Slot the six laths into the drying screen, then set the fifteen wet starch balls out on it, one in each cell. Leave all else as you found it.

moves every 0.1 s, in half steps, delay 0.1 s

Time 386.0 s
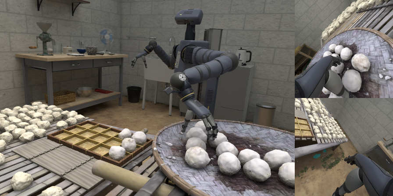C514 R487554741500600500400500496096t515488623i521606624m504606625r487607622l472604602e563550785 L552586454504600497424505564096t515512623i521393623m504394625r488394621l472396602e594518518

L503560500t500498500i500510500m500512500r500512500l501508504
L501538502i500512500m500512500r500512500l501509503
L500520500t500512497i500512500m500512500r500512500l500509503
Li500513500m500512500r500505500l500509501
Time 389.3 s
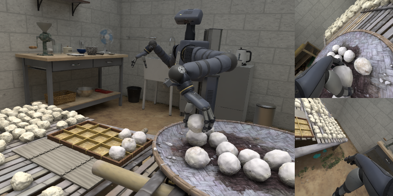C514 R486554741500600500400500496096t515488623i521606624m504606625r487607622l472604602e562550785 L552577454504600497421505562060t516496624i521423625m504418625r487419622l472425609e595518518

L468498517499516498500i500507499m500506499
L443498531499528498500
L420498544499540498500l500501500
L407498553499548498500
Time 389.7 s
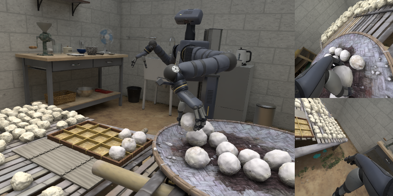C514 R486554741500600500400500496096t515488623i521606624m504606625r487607622l472604602e562550785 L543577458504600495432506573060t516496624i521423625m504419625r487419622l472425609e594518518

L401498561497552500500
L400500567497554500500t499487500
L403504571499556498500
L407510576497556500500
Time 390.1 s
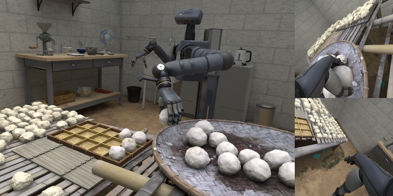C514 R486554741500600500400500496096t515488623i521606624m504606625r487607622l472604602e562550785 L522577471503600492465509593060t516496624i521423625m504419625r487419622l472426609e590517517

L410522579497554500500
L412534582498554501500
L416542584498554501500
L420548586498554501500
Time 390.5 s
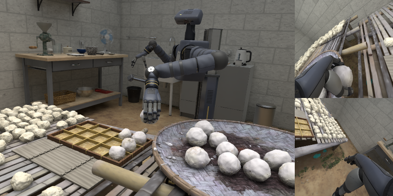C514 R486554741500600500400500496096t515488623i521606624m504606625r487607622l472604602e562550785 L502583489499599489506511599060t516496624i521423625m504419625r487419622l472426609e583517515

L422554590498554501500
L425558593498554501500
L429560595498554501500
L431560598498554501500
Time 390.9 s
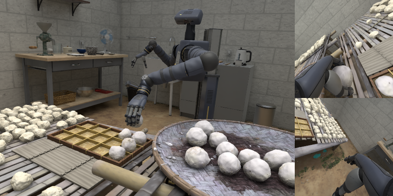C514 R486554741500600500400500496096t515488623i521606624m504606625r487607622l472604602e562550785 L485596508495599489545513589060t516496624i521423625m504419625r487419622l472426609e572518514

L435560600497554502500e430514503
L439560602498554504500
L442554602500556503500
L450554606498554501500
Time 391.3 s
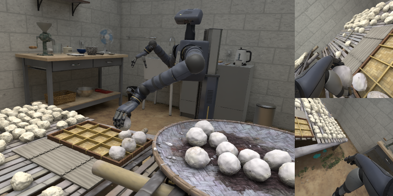C514 R486554741500600500400500496096t515488623i521606624m504606625r487607622l472604602e563550785 L471609530489599490576515563060t516496624i521423625m504419625r487419622l472426609e557522516

L453548606500554503500
L457548606500552503500
L464552598500548503500e439528526
L474566575500536503500e446536529
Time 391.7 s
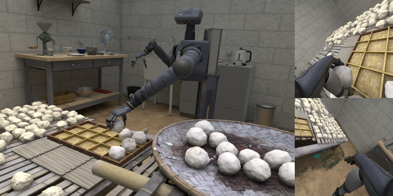C514 R486554741500600500400500496096t515488623i521606624m504606625r487607622l472604602e563550785 L461621554484599495595516528060t516496624i521423625m504419625r487419622l472426609e543529520

L488582540501520502500e457548530
L499590511e471552527
L500580500e479548526
L502562499e486538521
